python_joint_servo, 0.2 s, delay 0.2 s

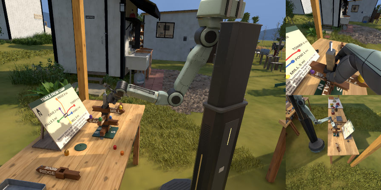R joints -60 16 90 -42 -82 107, 509 454 229, 35 42 -84, 78 -63 1, 25, tips 21 24 149, 20 83 150, 8 53 80, -13 50 72. Torso joints 760. Base. Camera -644 902 740, 79 -52 -33, -54 -84 5
arm.servo_j([-1.048, 0.280, 1.566, -0.739, -1.428, 1.868])
arm.gripper.move(0.025)
arm.move_thumb(0.021, 0.024, 0.149)
arm.move_index(0.020, 0.083, 0.150)
arm.move_middle(0.008, 0.053, 0.080)
arm.move_ring(-0.013, 0.050, 0.072)
torso.move(0.760)
base.move(0.000, 0.000, 0.000)

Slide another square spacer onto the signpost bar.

arm.servo_j([-1.048, 0.278, 1.569, -0.737, -1.431, 1.865])
arm.gripper.move(0.022)
arm.move_index(0.020, 0.082, 0.150)
arm.move_middle(0.008, 0.054, 0.080)
